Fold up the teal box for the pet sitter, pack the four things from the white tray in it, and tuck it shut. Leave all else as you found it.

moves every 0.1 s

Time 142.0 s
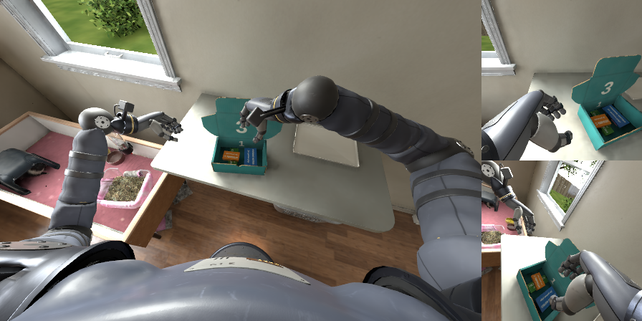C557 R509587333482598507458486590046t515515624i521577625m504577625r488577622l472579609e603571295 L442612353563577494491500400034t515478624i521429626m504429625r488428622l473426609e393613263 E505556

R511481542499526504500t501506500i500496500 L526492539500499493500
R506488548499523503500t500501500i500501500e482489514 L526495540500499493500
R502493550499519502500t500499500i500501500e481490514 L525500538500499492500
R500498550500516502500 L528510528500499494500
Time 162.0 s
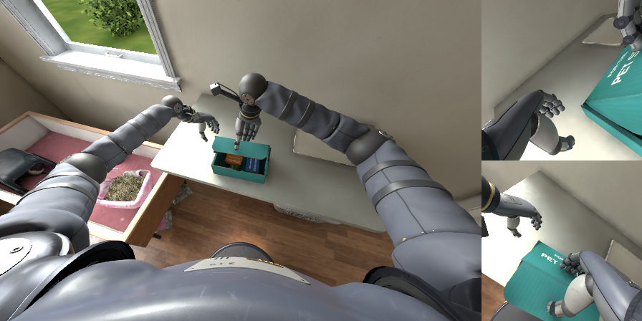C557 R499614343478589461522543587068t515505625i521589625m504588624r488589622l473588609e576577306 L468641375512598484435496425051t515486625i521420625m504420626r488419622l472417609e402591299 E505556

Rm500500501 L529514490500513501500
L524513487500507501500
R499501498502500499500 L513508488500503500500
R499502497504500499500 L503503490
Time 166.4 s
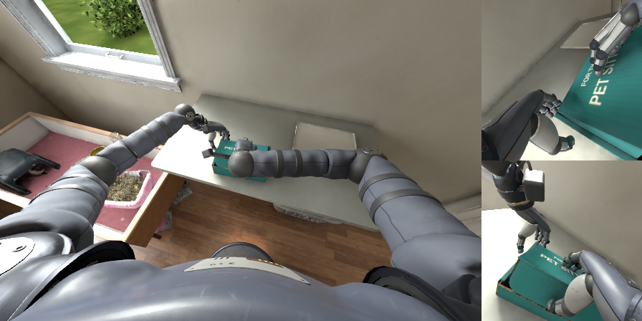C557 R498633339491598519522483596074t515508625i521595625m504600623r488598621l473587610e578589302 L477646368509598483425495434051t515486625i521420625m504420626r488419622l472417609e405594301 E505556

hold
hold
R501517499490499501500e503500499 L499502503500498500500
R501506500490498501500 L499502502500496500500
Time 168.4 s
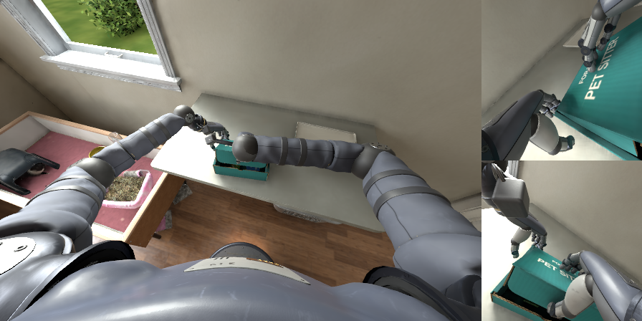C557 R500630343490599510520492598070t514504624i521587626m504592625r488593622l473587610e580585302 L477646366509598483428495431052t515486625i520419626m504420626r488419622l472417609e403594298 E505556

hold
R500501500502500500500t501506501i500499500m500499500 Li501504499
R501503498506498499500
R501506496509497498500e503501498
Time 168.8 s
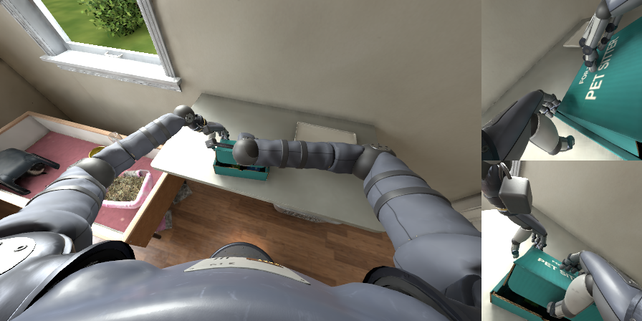C557 R500631343490598515518487597069t515504624i521586625m504592625r488593622l473588610e581585301 L477646366509598483428495431051t515486625i521420625m504420626r488419622l472417609e403594298 E505556

R501507495509498498500t501506500
R500506495507499499500t501509500i500497500m500499500r500499500 Li501503500
R500506495
R499506496t500506500
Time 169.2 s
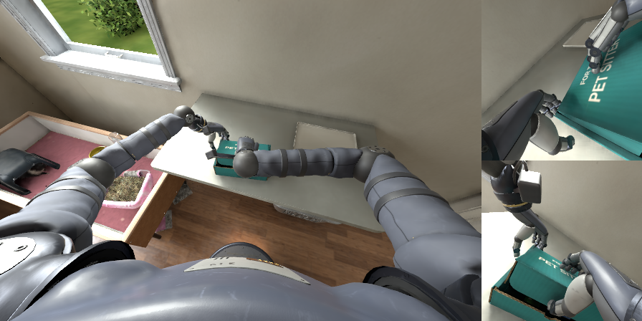C557 R500633341491597523516479596067t515507624i521588625m504592625r488593622l473588610e581587300 L477647366509598483427495431051t515486625i521421625m504420626r488419622l472417609e403594298 E505556

R499506496499500500500t500503500i500497500 Li501501500
R499506496498500500500t500502500
R500506497t500502500i500497500
hold
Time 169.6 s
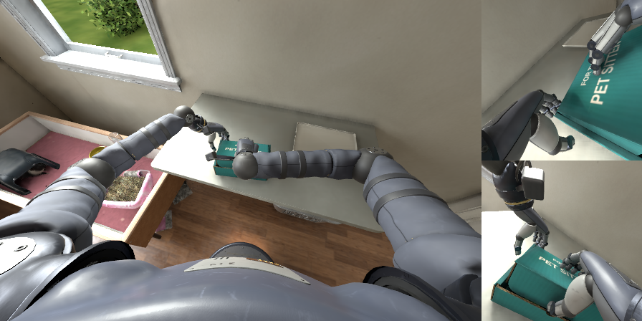C557 R500634340491597523516479596071t515505624i521589625m504594625r488593622l473588610e581588300 L477647366509598483427495431051t515486625i522421625m504420626r488419622l472417609e403594298 E505556

Rt501506500i500494500m500496500r500499500 Li499500500
Rt501508500i499493500m500495500
R500504499497499500500
R501506500494498500500i500494500m500496500
R502507500492498501500t500507500 Li501499501
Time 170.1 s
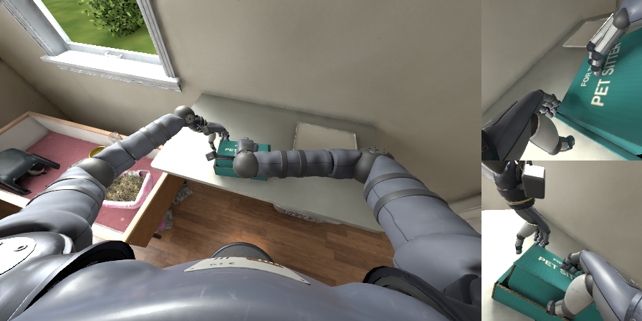C557 R500634340491597521516481597070t515506624i521588625m504594625r488592622l473588610e582587300 L477647366509598483427495431051t515486625i521421625m504420626r488419622l472417609e403594298 E505556

R502507498491498502500t500506500i500497500m500497501
R501506496491499502500t500504500m500498501 Li501500500
R500506495492500501500t500503500i500499500
R500506495494500500500
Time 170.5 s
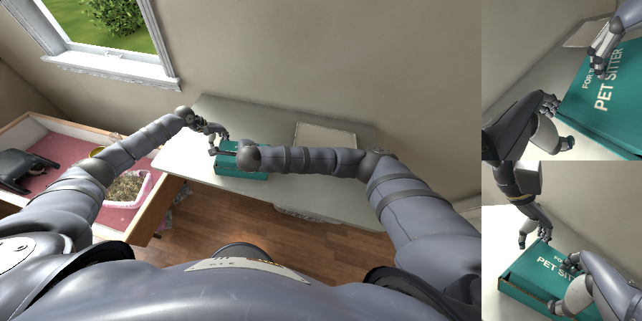C557 R500635339489599510514492599068t515507624i521586625m505596625r488592622l473588609e583587300 L477647366509598483427495431052t515486625i521420626m504420626r488419622l472417609e403594298 E505556

hold
Rt500501500
R500503497
Rt500498500i500502500
R500504497
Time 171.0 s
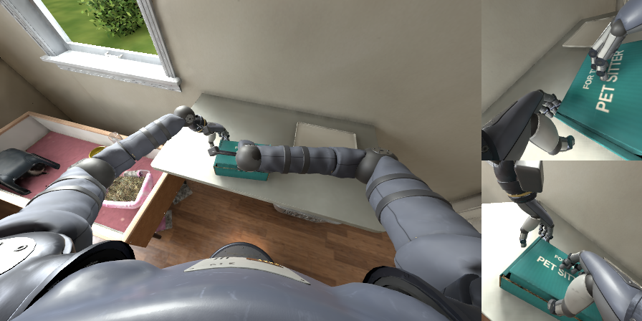C557 R500636338489599508514493599068t515508624i521586625m505597625r488592622l473588609e583587299 L477647366509598483427495432051t515486625i522420625m504420626r488419622l472417609e403594298 E505556

R499506494
R498508492t500498500m499492500r500497500e499502500 Li499500500
R498509492m499491500
R499509494m499490500
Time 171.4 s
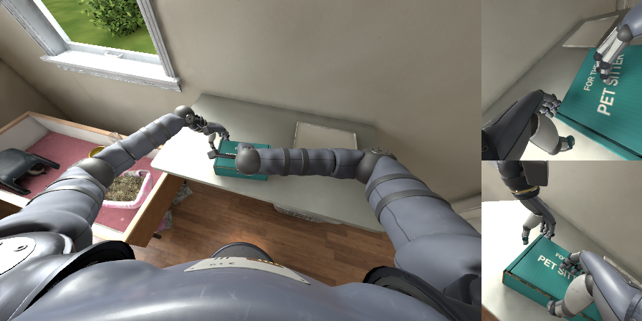C557 R500638336489599508514494599070t515506624i521588625m504593624r488590622l473588609e583588299 L477647366509598483427495432051t515486625i521420625m504420626r488419622l472417609e403594298 E505556

R500507496m499491501
R500505498m500492501
hold
Rm500491501
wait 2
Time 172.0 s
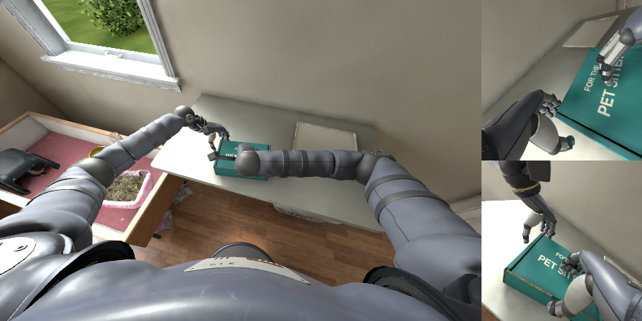C557 R500638336489599509514493599068t515505624i521588625m504590625r488589622l473589609e583588299 L477647366509598483427495432051t515486625i521420625m504420626r488419622l472417609e403594298 E505556

R500502499500500500500t500494500i500506500m499497501r500506500l500507497 L500500502500496500500t500506500i500495500m500494500r500494500l500495500e499497501
R502497500501500500500t500487500i500512501m499506502r500513500l500509496 L498499505500493500500t500511500i500490500m500489500r500489500l501493500
R508483499501500501500m499510502r500510500 L488493506500495500500
R516469498501500501500i500507500m500511500r500507500 L478486505
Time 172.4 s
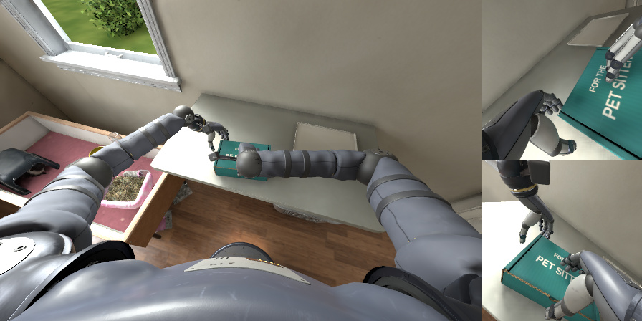C557 R502635336489599510514491599088t515494625i521599626m503594627r488600622l474593607e584587299 L475646367510598483432495427069t515495625i521411625m504411626r488410622l473410609e402593297 E505556

R528466494502500502500m501507499l499506497e531481495 L470478502i500498500r500499500l499498499
R540469492503500502500m501504498l499506497 L466474498
R548474491503499502500l499506497 L466472493
R550480490503499502500 L468471489
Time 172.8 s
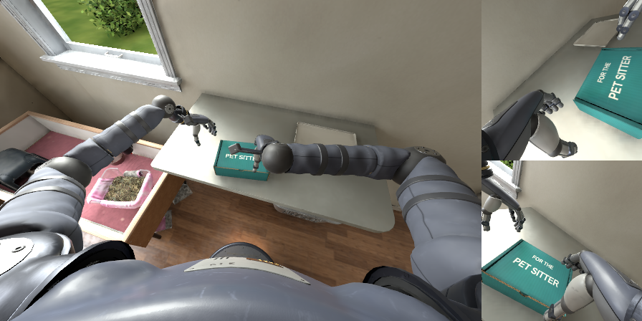C557 R518622333486598514513487598094t515492624i522602626m504601625r488602622l473596606e602579293 L461635367510598484432495427073t515497625i521409625m504409626r488409622l473411609e392587293 E505556

R551484490503500502500e552480464 L470471486
R550486490503500502500 L471473485
R544489491502500502500 L475477486
R535493493501500502500 L481482488
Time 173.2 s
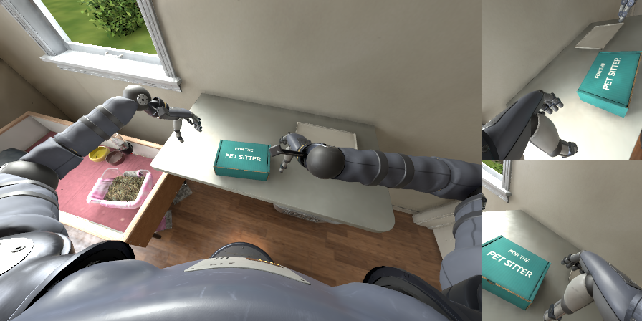C557 R539615329483597519514483598094t515492624i521602626m504601625r488602622l473597606e622572275 L448623361510598484432495427073t515497625i521409625m504409626r488409622l473411609e382581286 E505556

R520496497501500501500l499504498 L490490494
R507499500
L500501501
R499501501
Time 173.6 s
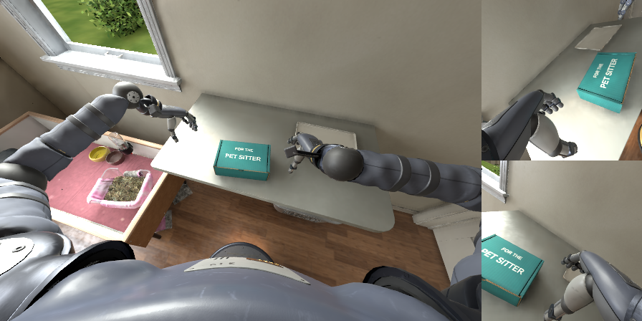C557 R544614328482596520514483598094t515492624i521602626m504601625r488602622l473599605e627570269 L445620359510598484432495427073t515497625i521409625m504409626r488409622l473411609e380579284 E505556

hold
hold
hold
hold
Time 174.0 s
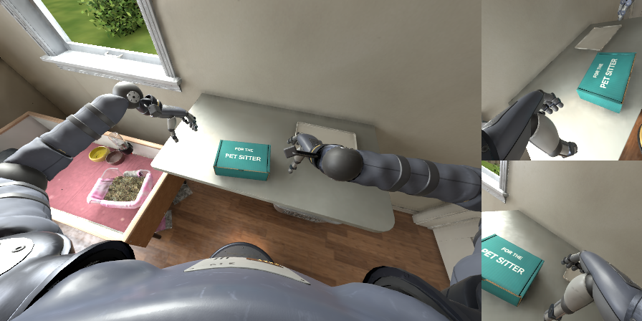C557 R544614328482596520514483598094t515492624i521602626m504601625r488602622l473599605e627570269 L446620359510598484432495427073t515497625i521409625m504409626r488409622l473411609e380579285 E505556

hold
hold
hold
hold
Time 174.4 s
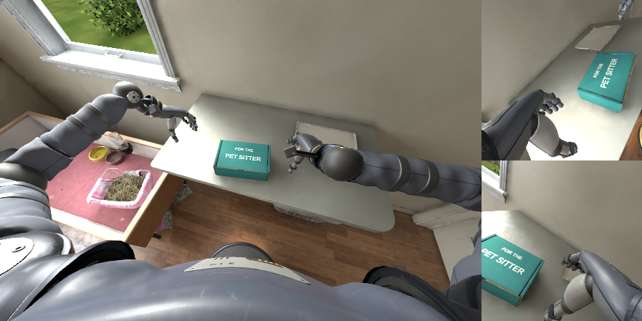C557 R544614328482596520514483598094t515492624i521602626m504601625r488602622l473599605e627570269 L446620359510598484432495427073t515497625i521409625m504409626r488409622l473411609e380579284 E505556

hold
hold
hold
hold
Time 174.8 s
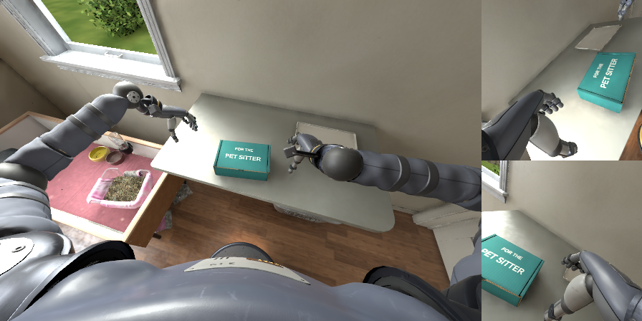C557 R544614328482596520514483598094t515492624i521602626m504601625r488602622l473599605e627570269 L446620359510598484432495427073t515497625i521409625m504409626r488409622l473411609e380579284 E505556

done
